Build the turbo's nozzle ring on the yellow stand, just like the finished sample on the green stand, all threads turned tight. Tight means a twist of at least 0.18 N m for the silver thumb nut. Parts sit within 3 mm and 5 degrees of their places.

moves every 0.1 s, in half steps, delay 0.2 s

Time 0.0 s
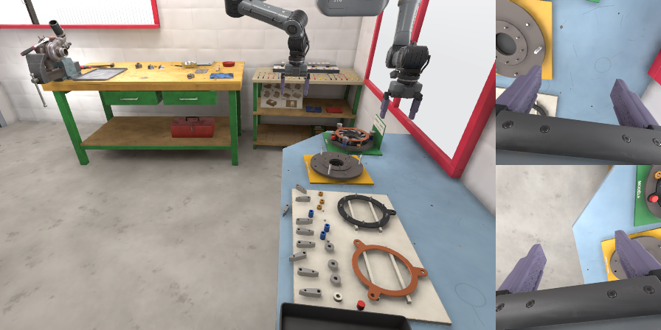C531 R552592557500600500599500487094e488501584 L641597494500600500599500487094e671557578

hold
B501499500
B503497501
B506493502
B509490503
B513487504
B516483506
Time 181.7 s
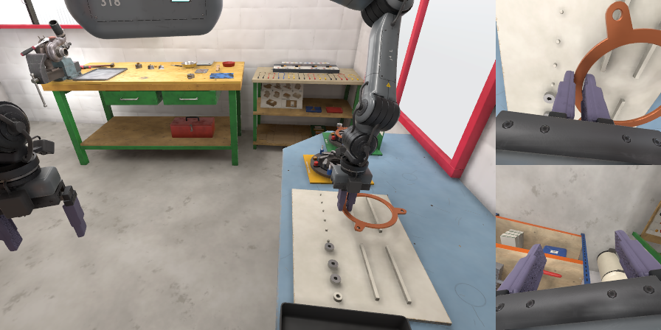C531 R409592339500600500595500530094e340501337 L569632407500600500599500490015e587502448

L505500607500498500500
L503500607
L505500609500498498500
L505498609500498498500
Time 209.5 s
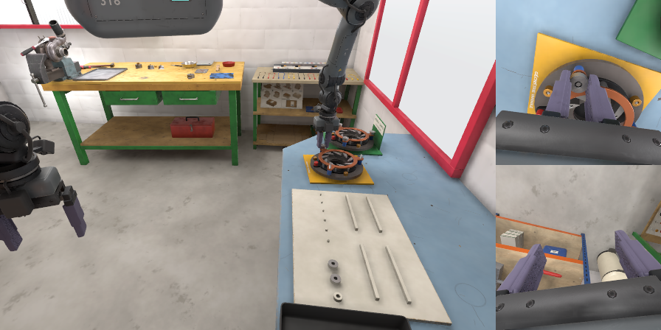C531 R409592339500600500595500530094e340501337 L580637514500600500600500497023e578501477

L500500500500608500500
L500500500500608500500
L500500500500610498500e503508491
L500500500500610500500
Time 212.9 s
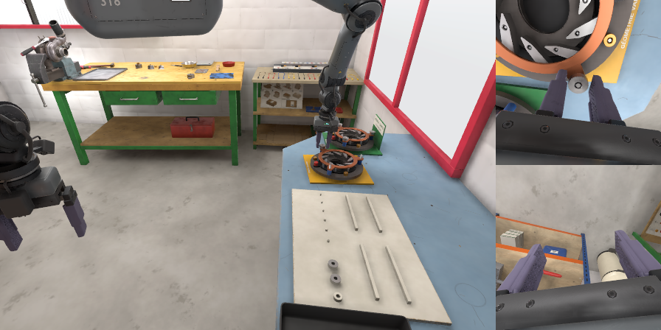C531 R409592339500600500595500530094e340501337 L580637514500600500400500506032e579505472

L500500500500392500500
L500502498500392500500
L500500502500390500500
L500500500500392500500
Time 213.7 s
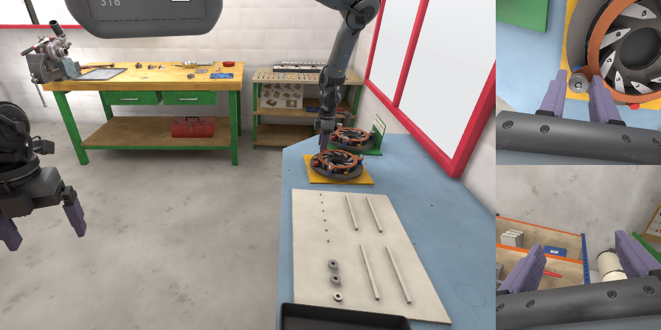C531 R409592339500600500595500530094e340501337 L580637514500600500504500400032e579503475

L500500500500392500500
L500500500500392500500
L500500500500392500500
L500500500500392500500e500500500
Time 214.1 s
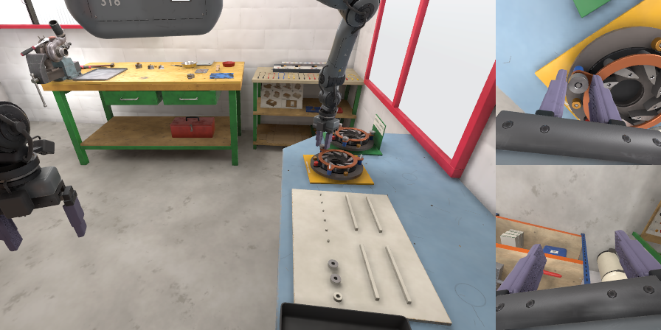C531 R409592339500600500595500530094e340501337 L580637514500600500576500435032e578502476

L498500500500392500500
L500500498500392500500
L500500500500390502500
L500500500500390500500
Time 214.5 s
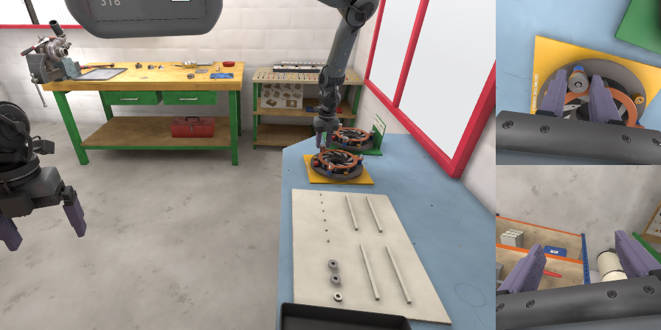C531 R409592339500600500595500530094e340501337 L580637514500600500599500512032e578502477

L500500500500396500500
L498500500500410500500
L500500502500428500468
L500500500500460500500
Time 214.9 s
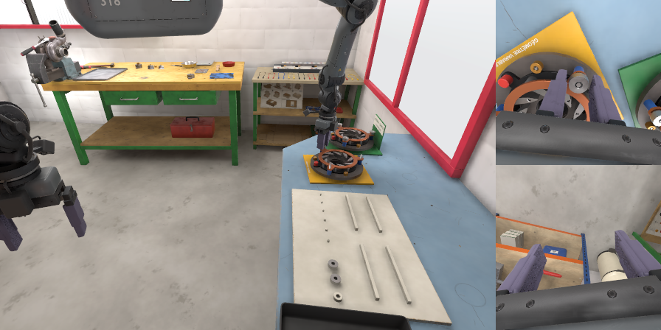C531 R409592339500600500595500530094e340501337 L580637514500600500560500580032e578501478

L500500500500488500500
hold
hold
hold
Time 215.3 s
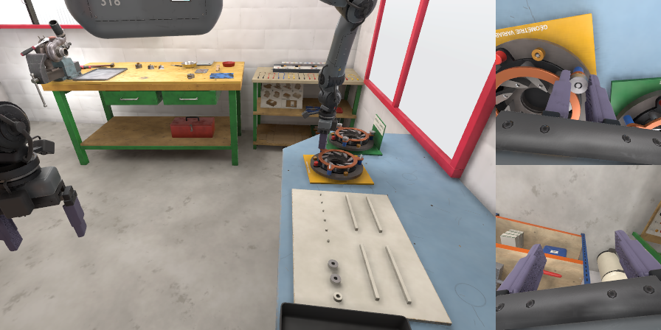C531 R409592339500600500595500530094e340501337 L580637514500600500538500593024e577500479

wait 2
L502500500500530500500
L502500500500564500500
L502500500500592500500
L502500500500608500500
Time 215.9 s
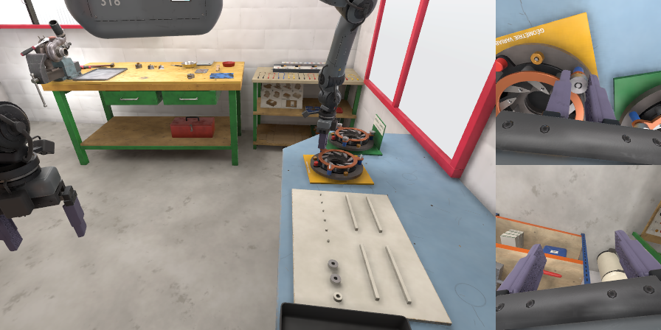C531 R409592339500600500595500530094e340501337 L580637514500600500553500585023e577500479

L502500500500614500500
L500500500500616500500
L500500500500618500500e504508487
L500500498500618500500
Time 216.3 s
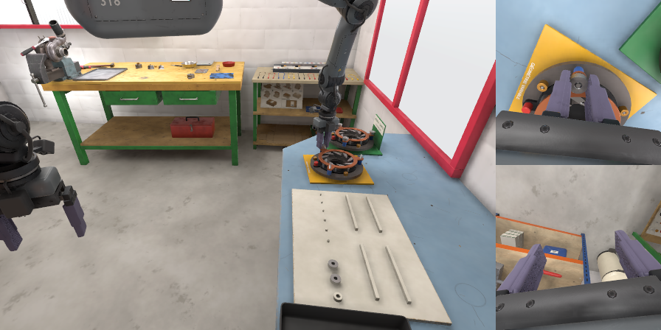C531 R409592339500600500595500530094e340501337 L580637514500600500598500520023e578501478

L500500498500616500500
L500500498500616500500
L500500500500618500500
L500500500500618500500
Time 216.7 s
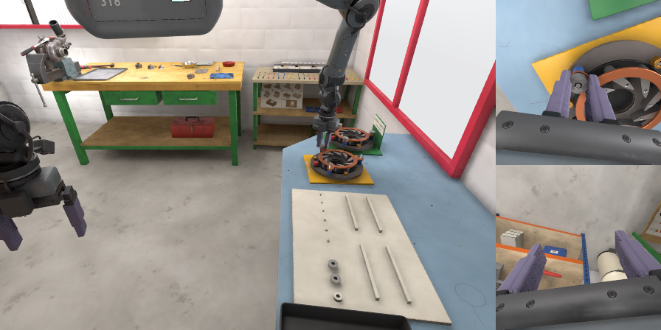C531 R409592339500600500595500530094e340501337 L580637514500600500577500436023e578502476

L498500500500616500500
L498500500500616500500
L498500500500618500500
L498500500500618500500
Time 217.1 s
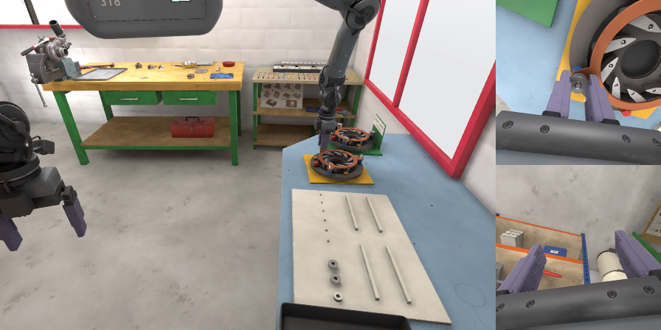C531 R409592339500600500595500530094e340501337 L580637514500600500498500400023e579503475

L498500500500616500500
L498500500500618500500
L498500502500618500500e502508488
L500500502500616500500
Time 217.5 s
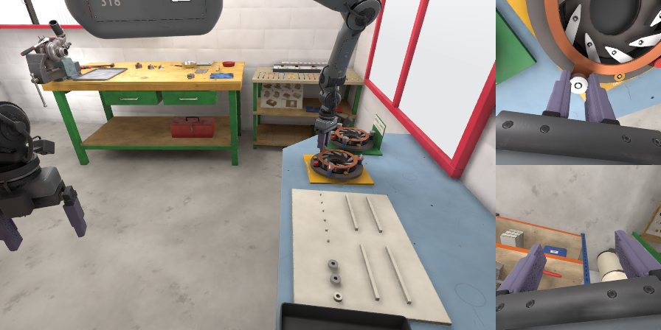C531 R409592339500600500595500530094e340501337 L580637513500600500421500439023e579504473

L500500502500616500500
L500500502500616500500
L500500502500618500500
L500500502500614500500
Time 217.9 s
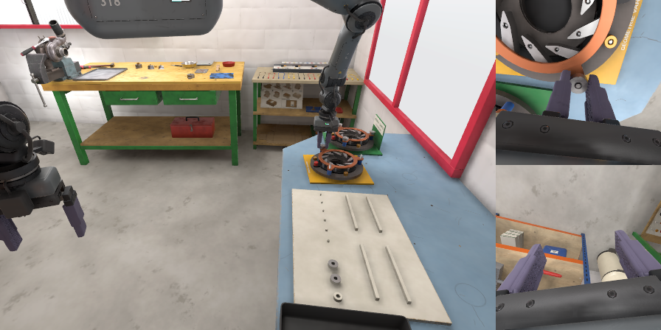C531 R409592339500600500595500530094e340501337 L580637513500600500403500524023e579506471

L500500502500598500500
L500500502500576500510
L502500502500544500509
hold
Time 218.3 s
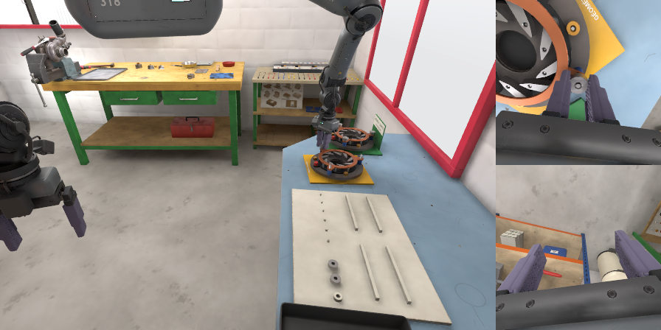C531 R409592339500600500595500530094e340501337 L580638514500600500449500586023e579507470

hold
L500500500
hold
hold
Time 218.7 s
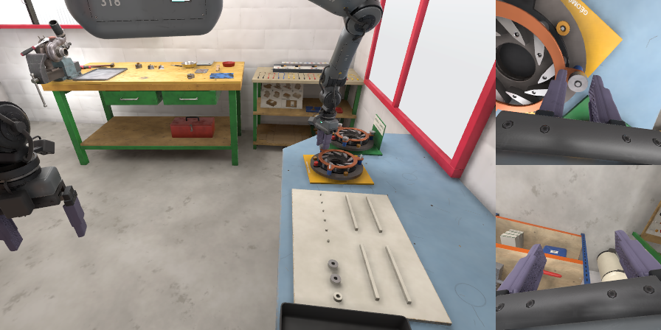C531 R409592339500600500595500530094e340501337 L580637514500600500460499592032e579507470

hold
L502500500500472500500
L500500500500440500500
L500500500500414498500
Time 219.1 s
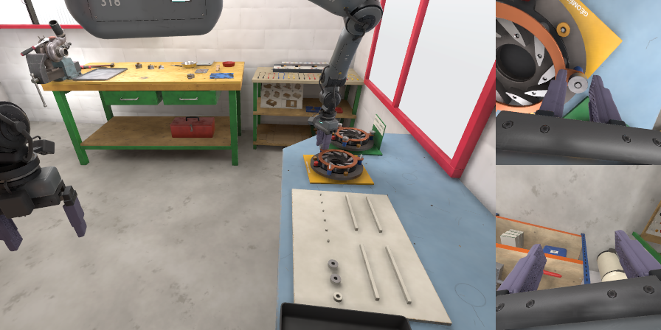C531 R409592339500600500595500530094e340501337 L580638514500600500457500590032e579507469

L500500500500398500500
L500500500500394500500e500498500
L500500500500392500500
L500500498500390500500
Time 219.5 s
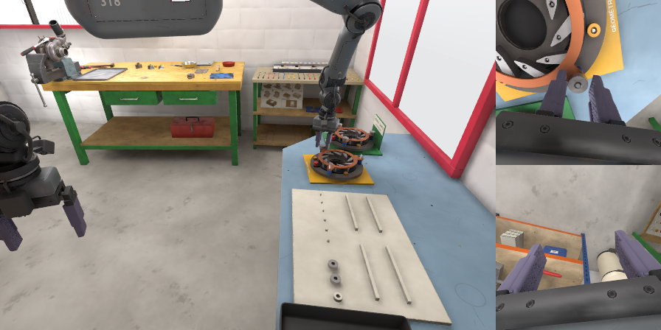C531 R409592339500600500595500530094e340501337 L580638514500600500410500543032e579506471

L500498502500390500500
L500500502500390500500
L500500500500390500500
L502500498500392500500
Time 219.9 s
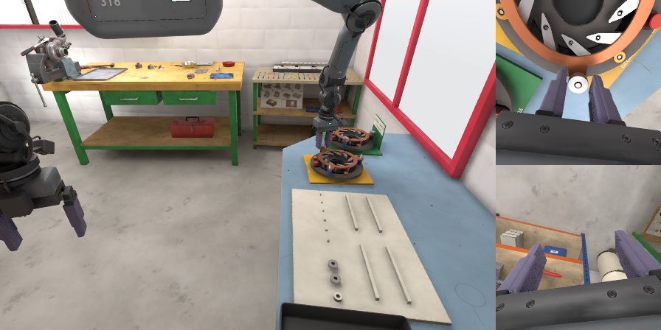C531 R409592339500600500595500530094e340501337 L580637514500600500408500462032e579505472

L502500500500392500500
L500500502500390500500
L498500500500390500500
L500500500500392500500
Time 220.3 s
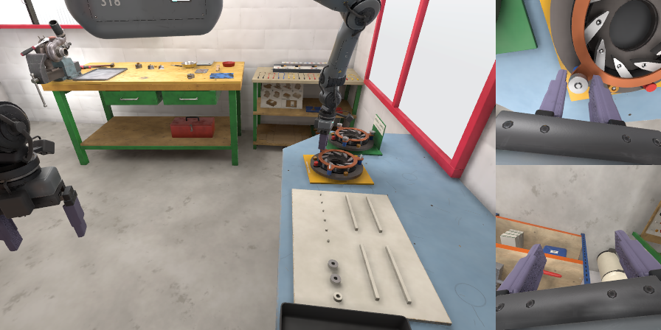C531 R409592339500600500595500530094e340501337 L580638514500600500467500406032e579504474

L500500500500390500500
L500500500502390500500
L500500500502392500500
L500500498500390500500
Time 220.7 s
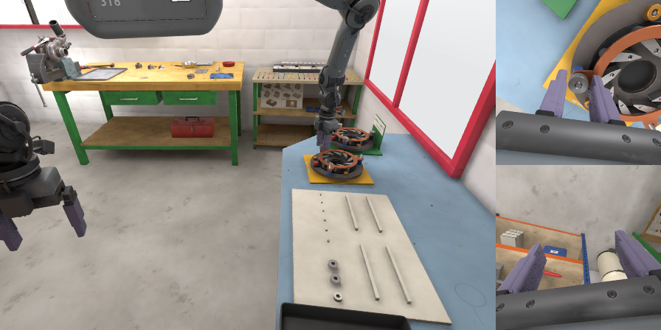C531 R409592339500600500595500530094e340501337 L580638514500600500548500412032e578503476

L498500500500390500500
L500500500500392500500e500500500
L500500500498394500500
L500500500498408500500
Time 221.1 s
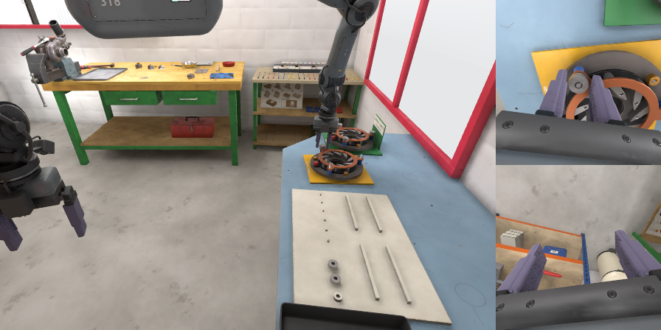C531 R409592339500600500595500530094e340501337 L580638514500600500597500477032e578502477

L498500502500428500468
L500500500500460500500
L500500498500486500500
hold
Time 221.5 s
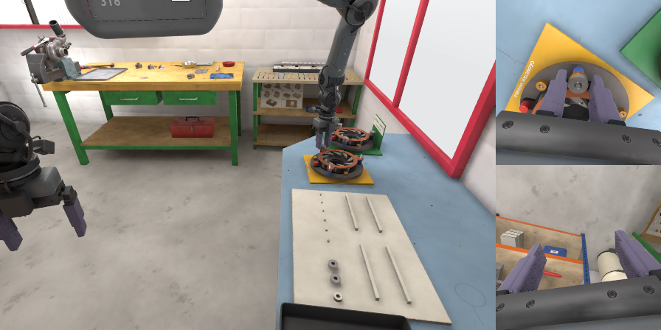C531 R409592339500600500595500530094e340501337 L580638514500600500592500538032e578502478

hold
L500500500
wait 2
L500500500500524500500
L500500500500550500500
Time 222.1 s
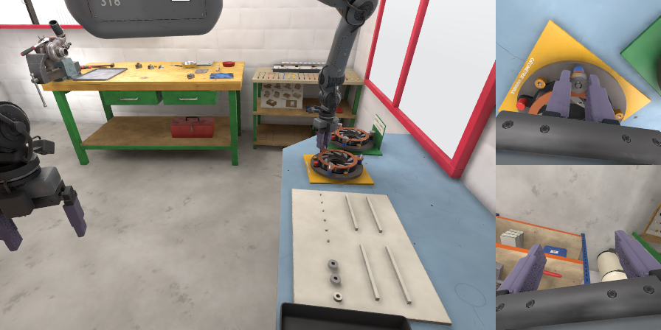C531 R409592339500600500595500530094e340501337 L580638514500600500591500541023e578501478

L500500500500578500500
L500500500500604500500
L500500500500614500500
L500500500500616500500
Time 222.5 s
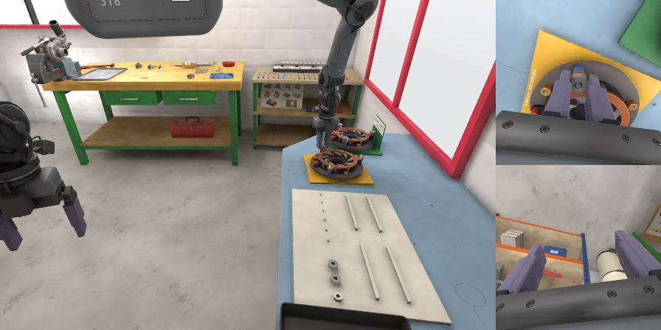C531 R409592339500600500595500530094e340501337 L580638514500600500600500506023e578502477

L500500500500618500500
L500500500500618500500
L500500500500618500500
L500500500500616500500e504508487
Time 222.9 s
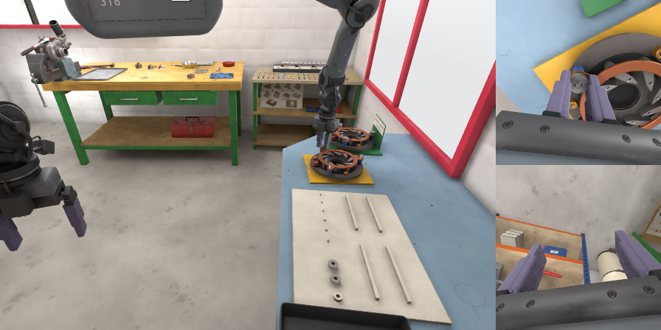C531 R409592339500600500595500530094e340501337 L580638514500600500568500427023e578503476

L500500500500616500500
L500500500500618500500
L500500500500618500500
L500500500500614500500
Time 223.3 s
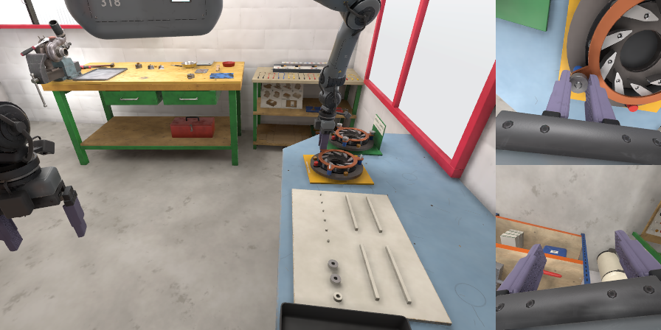C531 R409592339500600500595500530094e340501337 L580638514500600500485500401023e579504474

L500500500500606500500
L500500500500596500500
L500500500500578500500
L500500500500558500500
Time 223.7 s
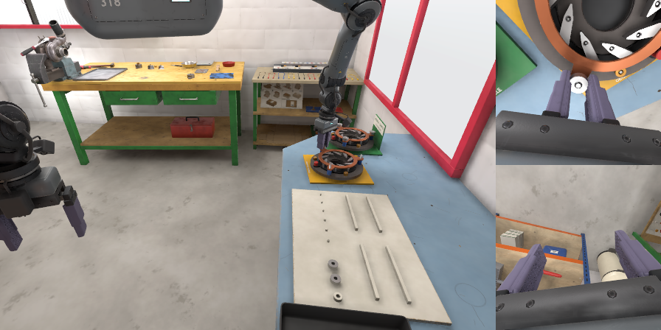C531 R409592339500600500595500530094e340501337 L580638514500600500415500447023e579505473

L500500500500542500500
L500500500500528500500
L500500500500516500500
hold
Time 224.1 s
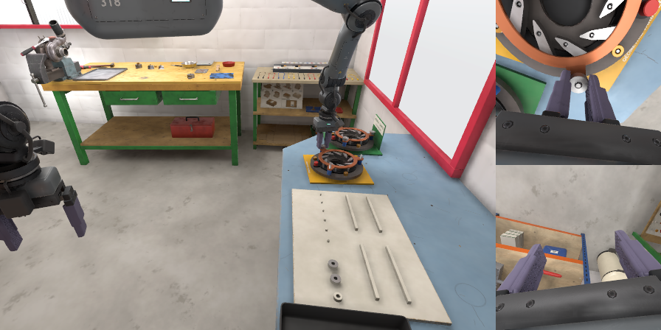C531 R409592339500600500595500530094e340501337 L580638514500600500400500491023e579505472

hold
L500500502500504500510
L500500502500504500508
hold
hold
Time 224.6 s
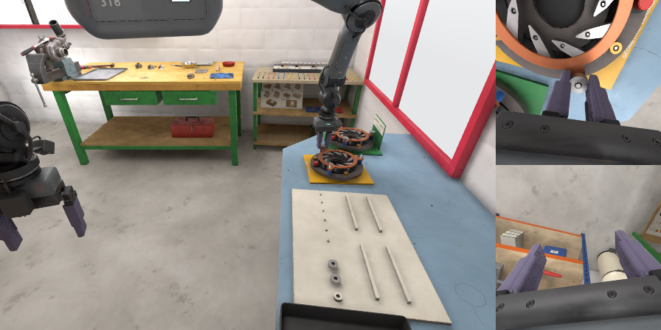C531 R409592339500600500595500530094e340501337 L580638514500600500400500495024e579505472

hold
hold
L500500498
hold
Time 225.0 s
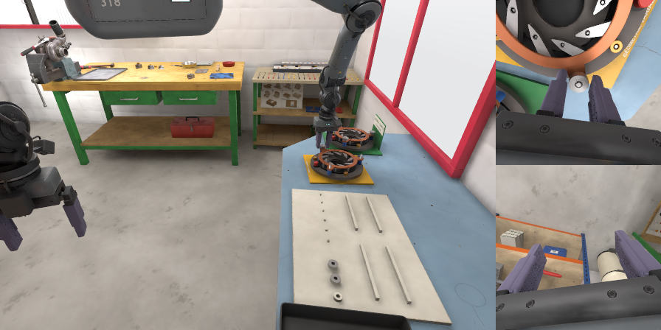C531 R409592339500600500595500530094e340501337 L580638514500600500400500496032e579505472

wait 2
L500494500
L500486498
L498476488500498500500
L494470473500498500506
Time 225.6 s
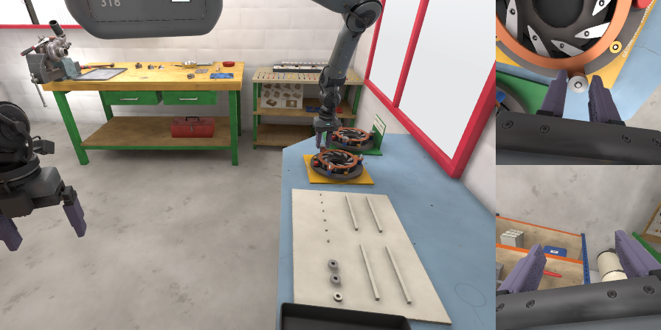C531 R409592339500600500595500530094e340501337 L580637514500600500400500497032e579505472

L491476445498496500500
L487488419500494500500
L483496393500492500500
L478500380500492500500
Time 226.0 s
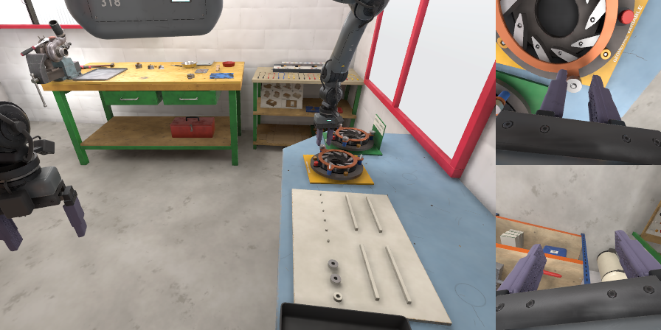C531 R409592339500600500595500530094e340501337 L579632507500600500400500495032e583497470

L478500376500492500500
L478500376500490502500
L478500376500490502500
L477500374500492500500
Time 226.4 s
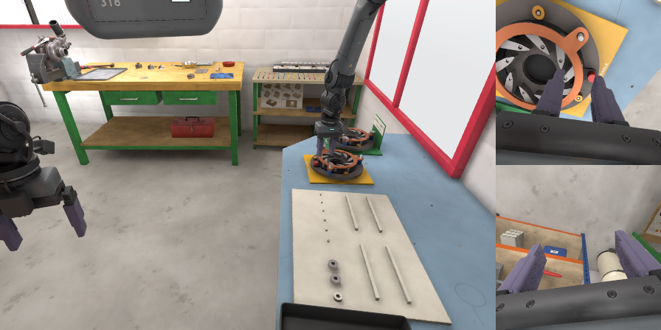C531 R409592339500600500595500530094e340501337 L574631482501600500401501489038e585488467

L478500376500492500500
L478500376500490500500
L478500376500490500500
L478502376500492500500
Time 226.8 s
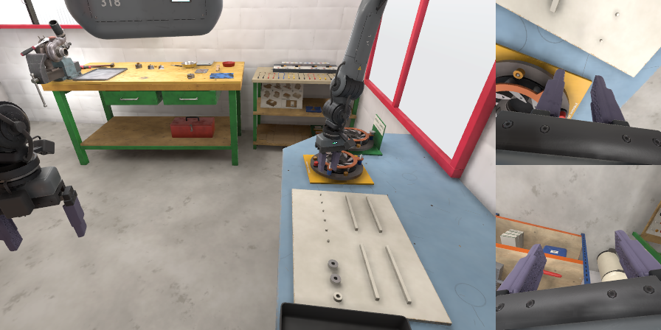C531 R409592339500600500595500530094e340501337 L569631454500600500402500482038e586488464

L480502376500492500500e501542459
L479500374500492500500
L479500372500490500500
L476500378500490500500
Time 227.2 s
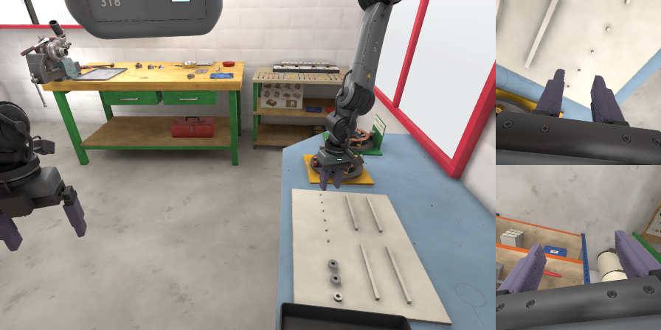C531 R409592339500600500595500530094e340501337 L564631427500600500403500475038e587495458

L478500376500492500500
L478502376500492500500
L478510380500492500500
L480518390500492500500
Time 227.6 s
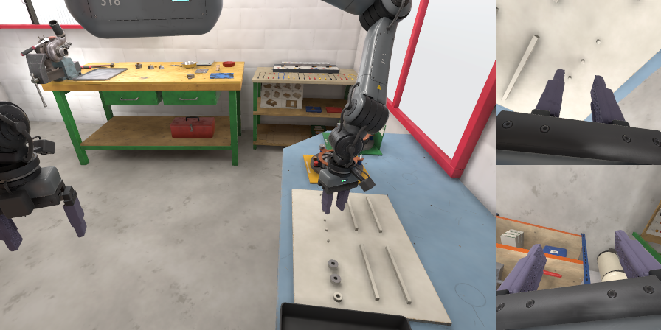C531 R409592339500600500595500530094e340501337 L560631399500600500405500468038e585507445

L483530410500492500500
L486538429500494500500
L491538457
L496530476
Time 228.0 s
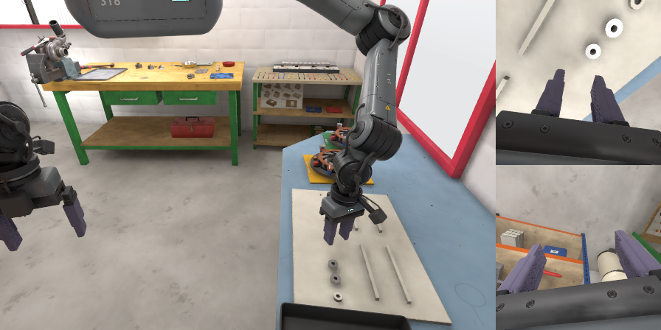C531 R409592339500600500595500530094e340501337 L555635375500600500407500462038e579519428

L500522490
L502514498
hold
hold
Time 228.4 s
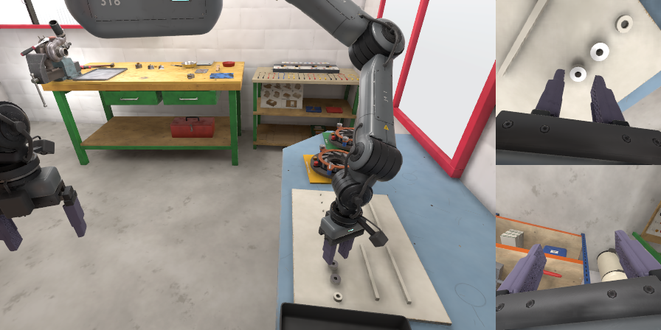C531 R409592339500600500595500530094e340501337 L554642368500600500408500461038e574524422

hold
hold
L498504500
L498508502
L498516502
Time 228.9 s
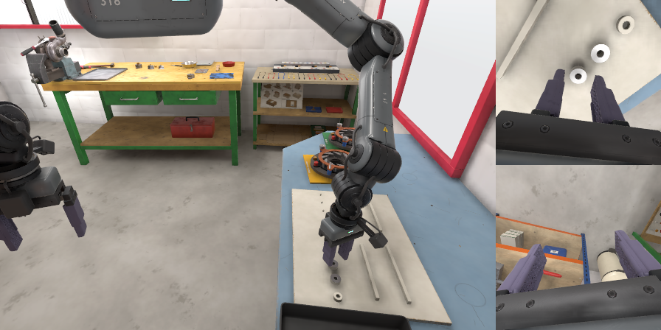C531 R409592339500600500595500530094e340501337 L554643368500600500408500461038e574525422

L498522502
L498524502
L498522500
L500514500
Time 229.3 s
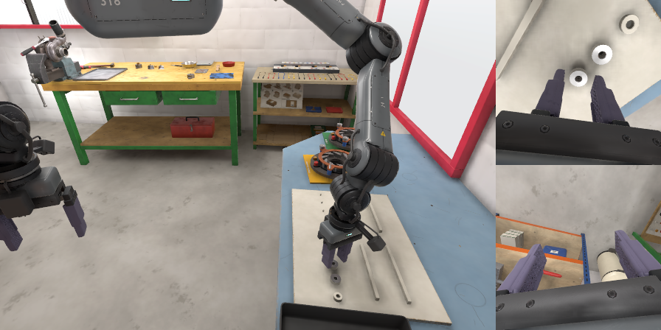C531 R409592339500600500595500530094e340501337 L554646368500600500408500461038e573526421

L502506500
L500502500
hold
L500500498500500500463
